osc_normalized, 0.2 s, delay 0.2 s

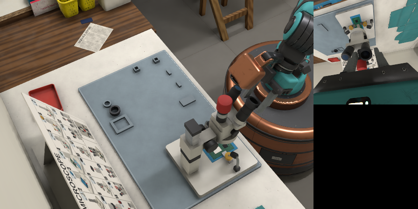R 600 299 280, 51 -1 -86, 2 100 0, 49. Camera 1164 743 1183, -30 -51 -80, -85 53 -2

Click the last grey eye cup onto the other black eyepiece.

[-0.063, -0.015, 0.117, 0.003, 0.006, 0.000, 0.11]
